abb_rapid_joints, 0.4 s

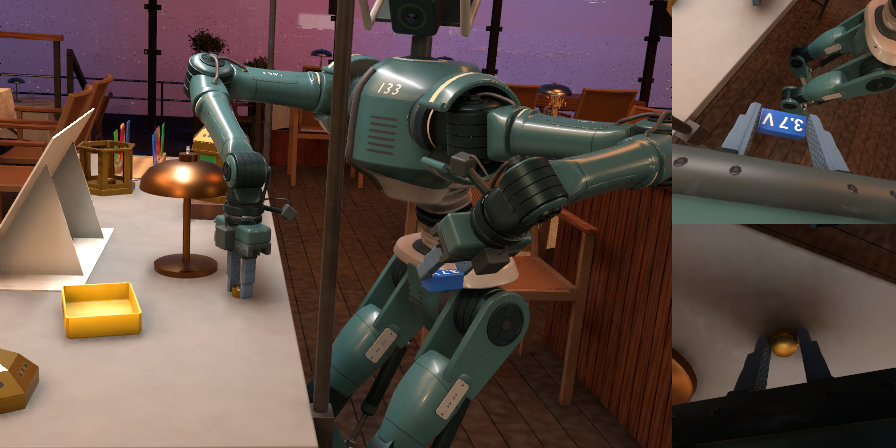R joints 97 6 -115 100 -87 65 -101, 370 29 15, 1 -1 -100, -23 97 -1, 32. L joints 82 114 -87 100 -40 96 -102, 231 455 172, 2 -75 -66, -100 -3 1, 51. Torso joints 346. Base. Camera 816 1340 485, -42 -88 -24, -91 41 6
T_ROB_R: MoveAbsJ [97.1,5.6,-115.4,100.1,-87.5,64.9,-101.1], vmax, fine, tool0;
T_ROB_R: g_MoveTo 32.0;
T_ROB_L: MoveAbsJ [81.8,114.1,-87.4,100.4,-40.4,95.7,-101.8], vmax, fine, tool0;
T_ROB_L: g_MoveTo 50.8;
Set_torso [345.9];
Set_base [0.0,0.0,0.0];

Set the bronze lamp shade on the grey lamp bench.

T_ROB_R: MoveAbsJ [97.7,5.7,-114.9,100.5,-87.0,65.5,-101.1], vmax, fine, tool0;
T_ROB_R: g_MoveTo 43.9;
T_ROB_L: MoveAbsJ [81.8,114.1,-87.3,100.4,-40.4,95.8,-101.7], vmax, fine, tool0;
T_ROB_L: g_MoveTo 40.8;
Set_base [0.0,0.3,0.0];
